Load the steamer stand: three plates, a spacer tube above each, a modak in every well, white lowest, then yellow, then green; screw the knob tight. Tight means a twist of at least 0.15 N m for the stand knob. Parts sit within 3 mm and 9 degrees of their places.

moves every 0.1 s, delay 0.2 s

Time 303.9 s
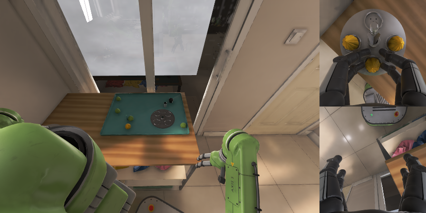C545 R563648294500600500409500542126t518426647i518574647m482574647r482426647e551614223 L349637326474593526572501570017t518521646i518488643m482474646r482526646e428611278 E525546

Li500493502
Lt500502500i500494501m500499501r500501501
Li500494501
Li500494501
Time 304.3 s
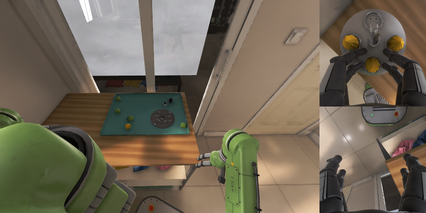C545 R563648294500600500409500542126t518426647i518574647m482574647r482426647e551614224 L349637326474593526572501570033t518529647i518480646m482470646r482530646e428611278 E525546

Li500494501
Li500495500
hold
L501498499
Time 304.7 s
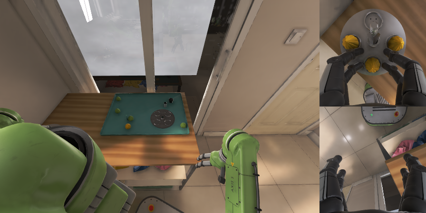C545 R563648294500600500409500542126t518426647i518574647m482574647r482426647e551614223 L349637326474593526572501570041t518529647i518473647m482471647r482530647e428611278 E525546

L501493499
L504486501501501499500
L515480506500504499500
L528478510499507499500
L540485515498508499500e515499503
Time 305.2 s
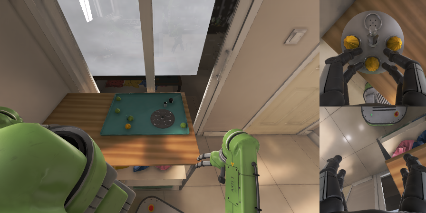C545 R563648294500600500409500542126t518426647i518574647m482574647r482426647e551614223 L350634327474593527572500569043t518529647i518470646m482471647r482530647e428609278 E525546

L547493518498509498500e518505502
L549499520498510498500e519508502
L549502520498511498500e519507501
L549503519498511498500
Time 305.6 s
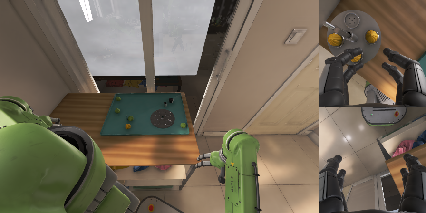C545 R563648294500600500409500542126t518426647i518574647m482574647r482426647e551614224 L365628333478594528580501560043t518529647i518470646m482471647r482530647e434609279 E525546

L550502519498510498500
L550502519498510498500e516505501
L550502519498510498500
L550503519498511498500
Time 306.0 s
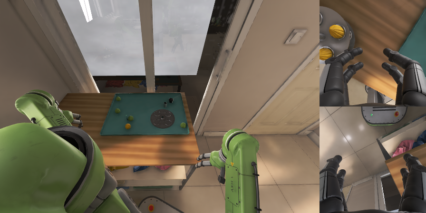C545 R563648294500600500409500542126t518426647i518574647m482574647r482426647e551614223 L386629342484595527588501548043t518529647i518470646m482471647r482530647e443611279 E525546

L550503519498511498500
L549503519498510498500
L549502519498510499500
L549502519498510499500
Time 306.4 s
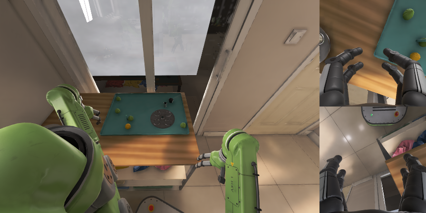C545 R563649294500600500409500542126t518426647i518574647m482574647r482426647e550614223 L408631350490596526594501533043t518529647i518470646m482471647r482530647e449612279 E525546

L549503518498510498500
L548506518498510498500
L546511517498510499500
L539520515498510499500
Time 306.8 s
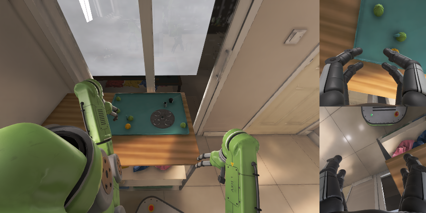C545 R563649294500600500409500542126t518426647i518574647m482574647r482426647e550614223 L429632359495597524598501519043t518529647i518470646m482471647r482530647e454611281 E525546

L530527511499509499500
L516525505500506499500
L505517501500503499500e501506495
L501509499e500501495
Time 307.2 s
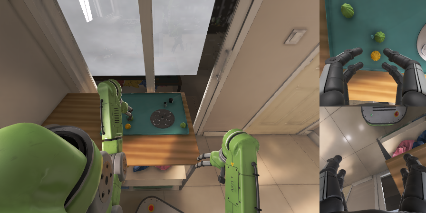C545 R563649294500600500409500542126t518426647i518574647m482574647r482426647e550614223 L446640365498598521600501505043t518529647i518470646m482471647r482530647e457615285 E525546

L500502499501501500500e500500497
L500500499e500501499
Le500501500
hold
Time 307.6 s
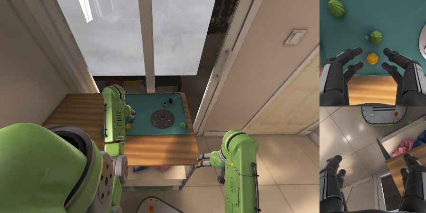C545 R563649294500600500409500542126t518426647i518574647m482574647r482426647e550615223 L448646366499598521600500502043t518529647i518470646m482471647r482530647e457617284 E525546

hold
L500505499
L500511499
L500517499
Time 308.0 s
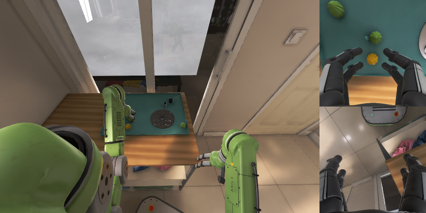C545 R563649294500600500409500542126t518426647i518574647m482574647r482426647e550614223 L448646366499598521600500502043t518529647i518470646m482471647r482530647e457617283 E525546

L500519499
L500519498
L500514499
L499507499
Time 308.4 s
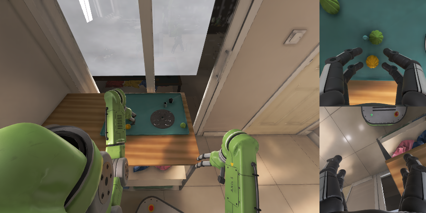C545 R563649294500600500409500542126t518426647i518574647m482574647r482426647e550614223 L448653366499598521600500502043t518529647i518470646m482471647r482530647e457621282 E525546

L500502499
hold
hold
Lt500497500i500503500m500503500r500497500
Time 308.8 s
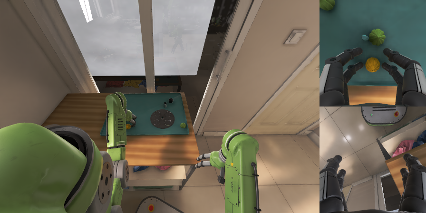C545 R563649294500600500409500542126t518426647i518574647m482574647r482426647e550614223 L447657366499598521600500502043t518529647i518470646m482471647r482530647e458623281 E525546

L500500498t500492500i500508500m500508500r500492500
Lt500498500i500503500m500503500r500497500
Lt500495499i500508498m500509498r500491498
Lt500496500i500504500m500504500r500499500
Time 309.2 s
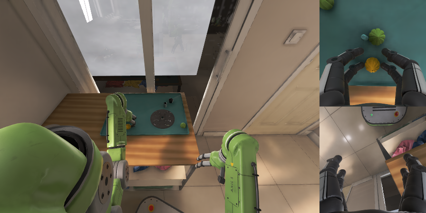C545 R563649294500600500409500542126t518426647i518574647m482574647r482426647e550614223 L448657366499598521600500502033t518524647i518475647m482475647r482525647e458623281 E525546

Li500504500m500500501
Lt500501500i500499501m500502500r500498500
Lt500497498i500505498m500508497r500491497
Lt500493497i500511496m500515495r500485495
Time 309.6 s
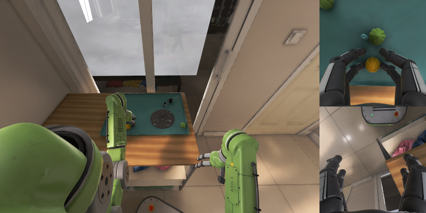C545 R563649294500600500409500542126t518426647i518574647m482574647r482426647e550614223 L448657366499598521600500502025t518521646i518479646m482476647r482525647e458623281 E525546

Lt500491497i500514495m500517494r500483494
hold
Li500504498
L500498499i500501500r500484495
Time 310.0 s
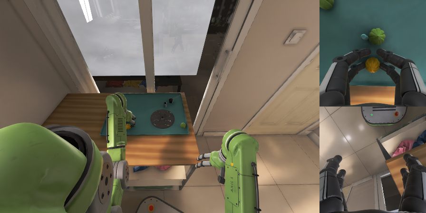C545 R563649294500600500409500542126t518426647i518574647m482574647r482426647e550614223 L448657366499598521600500502007t518513643i518491642m482477646r482523646e458623281 E525546

L500492499500499500500
L498484499500498500500
L492472499500496500500
L482464498500493500500
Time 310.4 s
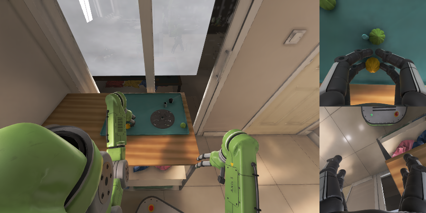C545 R563649294500600500409500542126t518426647i518574647m482574647r482426647e550614223 L447655366499598521600500503003t518512643i518493642m482477646r482523646e458623281 E525546

L468467498500491500500
L456476497499490500500
L449485497499489500500
L446491497500489500500
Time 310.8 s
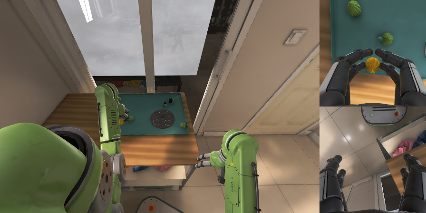C545 R563649294500600500409500542126t518426647i518574647m482574647r482426647e550614223 L437642365497598521599500513003t518512643i518493642m482477646r482523646e455616284 E525546

L445494496500489500500
L445494496500489501500
L446494496500489501500
L446494495500489501500e478490511
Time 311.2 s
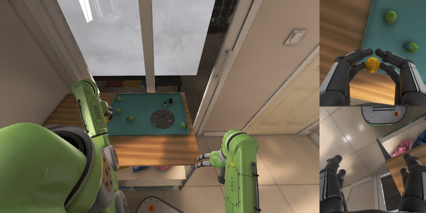C545 R563649294500600500409500542126t518426647i518574647m482574647r482426647e550615223 L414639364495598519596499529003t518512643i518493642m482477646r482523646e448611289 E525546

L446494495500489501500e477490511
L447493496501489501500e475490511
L446494496501489501500
L446494496501489501500
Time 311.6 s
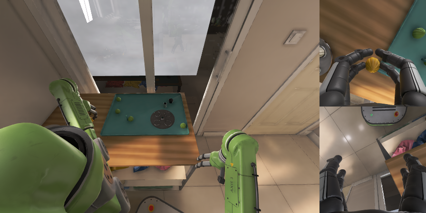C545 R563650294500600500409500542126t518426647i518574647m482574647r482426647e551615223 L390637363492598518589499545003t518512643i518493642m482477646r482523646e438608294 E525546

L446494496500489502500
L447493496500489502500
L447493495501489501500
L446493494501489501500
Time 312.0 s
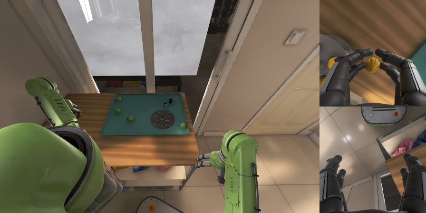C545 R563650294500600500409500542126t518426647i518574647m482574647r482426647e551615223 L367635361489598516581500559003t518512643i518493642m482477646r482523646e425602299 E525546

L447494490501492501500
L450494484501495502500
L458494475
L467494469
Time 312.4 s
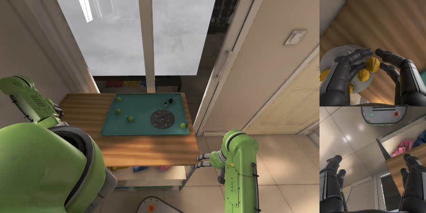C546 R563650294500600500409500542126t518426647i518574647m482574647r482426647e551615223 L344633358487598514572499569003t518512643i518493642m482477646r482523646e411595303 E525546

L479496473
L489498481
L496499490
hold
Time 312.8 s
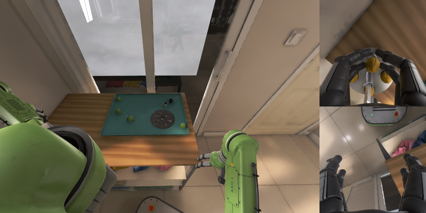C545 R563650294500600500409500542126t518426647i518574647m482574647r482426647e551615223 L331631347486598515572500570003t518512643i518493642m482477646r482523646e403591299 E525546

hold
hold
hold
L501503499
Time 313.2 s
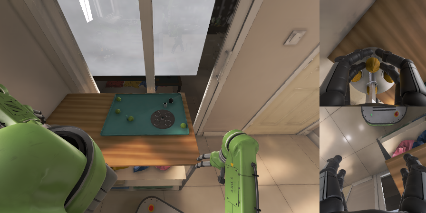C546 R563650294500600500409500542126t518426647i518574647m482574647r482426647e551615223 L330631345485598515572500570003t518512643i518493642m482477646r482523646e403591297 E525546

L501508500
L501512500
L501513500
L501512499
L501510499
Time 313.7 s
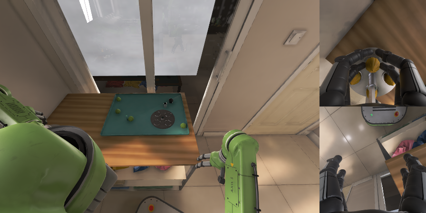C545 R563650294500600500409500542126t518426647i518574647m482574647r482426647e551615223 L330634346485598515572500570003t518512643i518493642m482477646r482523646e403593297 E525546

hold
L501501499
hold
hold
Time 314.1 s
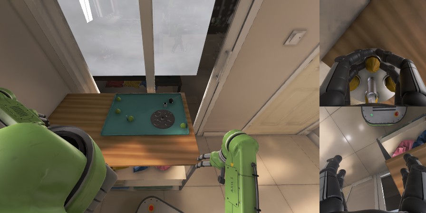C545 R563650294500600500409500542126t518426647i518574647m482574647r482426647e551615223 L330639346485598515572500570003t518512643i518493642m482477646r482523646e403596297 E525546

Lt500512504i500494503m500496500r500504500
hold
Lt500511502i500493502
Lt500508501i500494502m500496500r500504500
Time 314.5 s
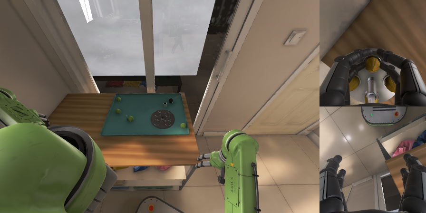C545 R563650294500600500409500542126t518426647i518574647m482574647r482426647e551615223 L330639346485598515572500570013t518519645i518490643m482476646r482524646e404596297 E525546

Lt500506500i500494502m500496500r500504500
Li500494501
Li500495501m500499500r500501501
Li500495500
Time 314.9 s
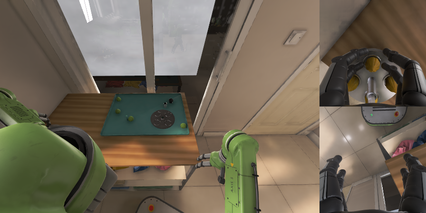C545 R563650294500600500409500542126t518426647i518574647m482574647r482426647e551615223 L330639346485598515572500570030t518529647i518483646m482471646r482529646e404596297 E525546

Li500495500
Li500495500
Li500494501
hold
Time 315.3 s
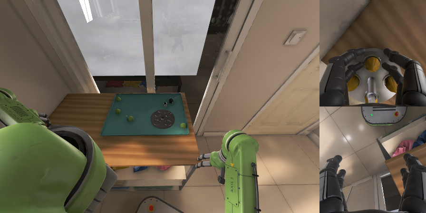C545 R563650294500600500409500542126t518426647i518574647m482574647r482426647e551615223 L330639346485598515572500570037t518530646i518476646m482471646r482530647e404596297 E525546

L501497499t500498500i500502500m500502500r500497500
L501491499t500495500m500504500r500494500
L502485500m500504500r500495500
L510479507t500499500i500502500m500502500
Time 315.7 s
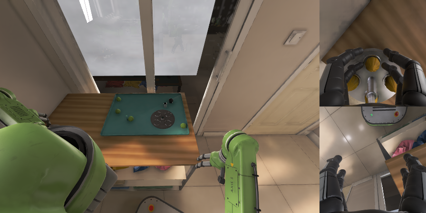C545 R563650294500600500409500542126t518426647i518574647m482574647r482426647e551615223 L331638346485598515572500570039t518528646i518474647m482472646r482528647e404596297 E525546

L521477515t500495499i500508498m500508499r500492498
L536486517501501500500t500499500i500501500m500501500r500498499
L549497516502502501500t500495499i500506498m500507498r500493498
L555504513503504503500t500501501i500496501m500498501r500504501
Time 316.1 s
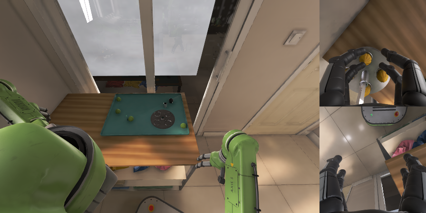C545 R563650294500600500409500542126t518426647i518574647m482574647r482426647e551615223 L337630351485598515572500570028t518523646i518479646m482477646r482521646e406593299 E525546

L556504510504505504500m500498501r500504501
L556505509505505504500
L555505509506505504500t500501500
L555505510506506504500
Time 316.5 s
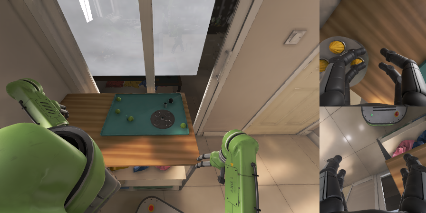C546 R563650294500600500409500542126t518426647i518574647m482574647r482426647e551615223 L359631356480596522576501565030t518523647i518477646m482477646r482523646e421603296 E525546

L555505512506506503500
L553505516506506503500
L551505521506506504500
L549505525506506504500
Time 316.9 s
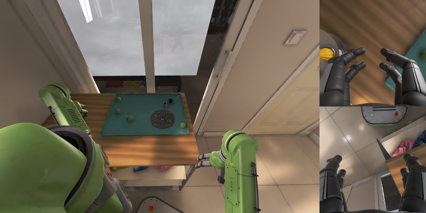C545 R563650294500600500409500542126t518426647i518574647m482574647r482426647e550615223 L383633362476592532581500559032t518524647i518476646m482476647r482524646e437613290 E525546

L547505528506506503500
L546505530506506503500
L546504530507505503500
L548503527507505503500
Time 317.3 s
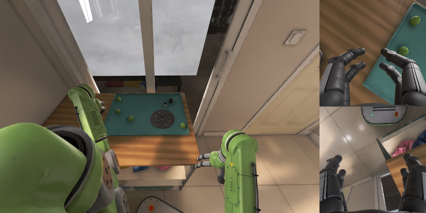C545 R563650294500600500409500542126t518426647i518574647m482574647r482426647e550615223 L403636374474587542586501552032t518524647i518476646m482476647r482524646e447620288 E525546

L550503524506505502500
L551503521506505502500
L551503519506505502500
L553503515506505502500
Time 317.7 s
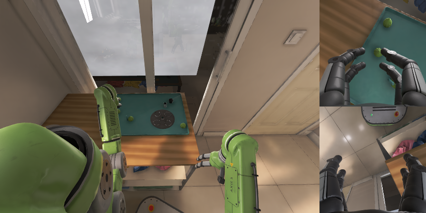C545 R563650294500600500409500542126t518426647i518574647m482574647r482426647e550615223 L424637386473582551589500546032t518524647i518476646m482476647r482524646e454624289 E525546

L554503512506505502500
L554503508506504502500
L555503506506504502500
L555504502506505502500
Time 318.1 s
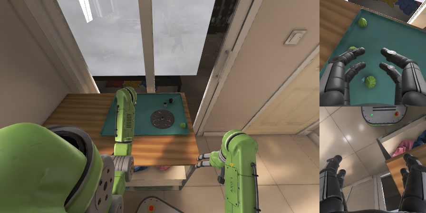C545 R563650294500600500409500542126t518426647i518574647m482574647r482426647e550615223 L447639393474576559592500540032t518524647i518476646m482476647r482524646e460627288 E525546

L555504499506505502500
L555504496506505502500
L555503493507506502500
L554505489507506501500
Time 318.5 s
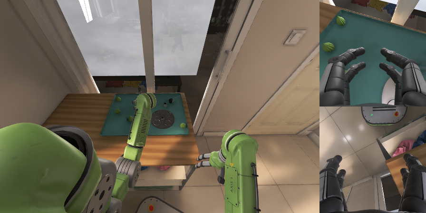C545 R563650294500600500409500542126t518426647i518574647m482574647r482426647e550615223 L471641394475570567594501534032t518524647i518476646m482476647r482524646e466629286 E525546

L552505485507506501500
L546505478508506502500
L537505474507506502500
L525504478505504501500
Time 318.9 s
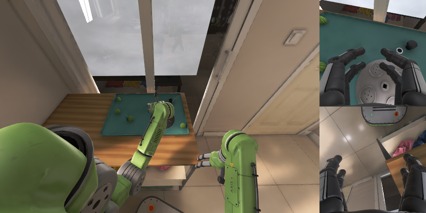C545 R563650294500600500409500542126t518426647i518574647m482574647r482426647e550615223 L494642390479562576596500526032t518524647i518476646m482476647r482524646e471632281 E525546

L515503485503502500500
L507502493
L501500498
hold
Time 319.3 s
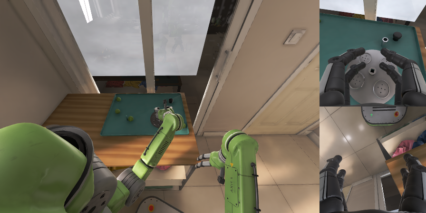C545 R563650294500600500409500542126t518426647i518574647m482574647r482426647e550615224 L504644382482556581598500522032t518524647i518476646m482476647r482524646e470635275 E525546

L499499499
hold
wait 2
L499500500
hold
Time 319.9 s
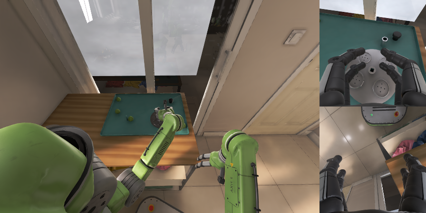C545 R563650294500600500409500542126t518426647i518574647m482574647r482426647e550615223 L504644382482556581598500521032t518524647i518476646m482476647r482524646e470635274 E525546

hold
hold
L499505498
L499513498
L500519499
